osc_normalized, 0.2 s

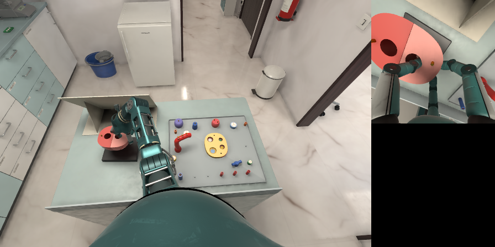R 565 231 998, 2 11 -99, -9 -99 -11, 36, tips 0 -33 152, 20 12 150, -20 12 150. Base. Head -5 54. Camera 103 -6 1722, 58 -5 -81, -9 -100 0

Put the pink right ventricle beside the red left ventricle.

[-0.004, 0.001, -0.005, -0.005, 0.000, 0.000, 0.68, 0.000, -0.212, 0.101, 0.057, 0.125, 0.044, -0.076, 0.132, 0.056, 0.000, 0.000, 0.000, 0.000, 0.000]
